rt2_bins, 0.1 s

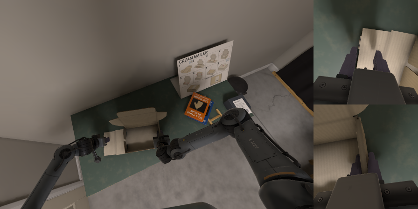R 354 -47 33, 65 0 -76, 2 -100 1, 13. L 356 310 45, 26 -9 -96, 1 -100 10, 38. Base. Head -8 68. Camera 217 -8 885, 37 -5 -93, -14 -99 0

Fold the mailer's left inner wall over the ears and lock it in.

0 128 128 128 128 128 128 255 128 128 128 128 128 128 119 128 128 128 128 128
